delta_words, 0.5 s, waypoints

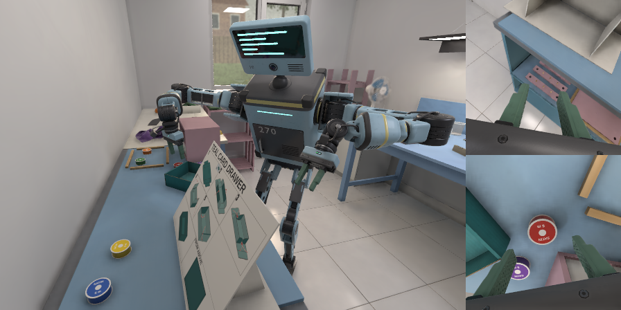R -270 419 1028, 10 99 10, -71 0 70, 79. L 236 364 640, -53 70 -48, -67 0 74, 40. Base. Camera 509, 0 38 92, 100 -1 0

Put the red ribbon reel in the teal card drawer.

R down 38 tipaway 0 close 4 L near 1 tipaway 0 B500500500
